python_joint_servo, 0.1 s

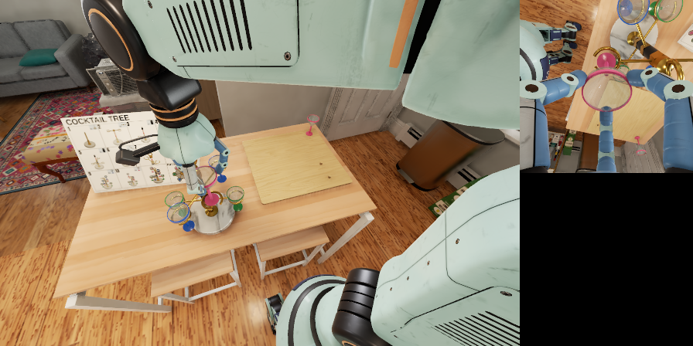R joints -41 -3 101 -4 77 51, 301 241 1237, 1 1 -100, 98 -18 0, 53, tips 0 -33 146, 30 17 146, -30 17 146. Torso joints 304. Base. Head -16 52. Camera 42 189 1550, 59 -17 -79, -27 -96 0
arm.servo_j([-0.708, -0.048, 1.755, -0.065, 1.347, 0.897])
arm.gripper.move(0.053)
arm.move_thumb(0.000, -0.033, 0.146)
arm.move_index(0.030, 0.017, 0.146)
arm.move_middle(-0.030, 0.017, 0.146)
torso.move(0.304)
base.move(0.000, 0.000, 0.000)
head.move(-0.278, 0.908)

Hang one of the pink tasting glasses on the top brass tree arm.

arm.servo_j([-0.705, -0.039, 1.802, -0.065, 1.292, 0.898])
arm.gripper.move(0.038)
arm.move_thumb(0.000, -0.023, 0.143)
arm.move_index(0.015, 0.009, 0.141)
arm.move_middle(-0.017, 0.010, 0.141)
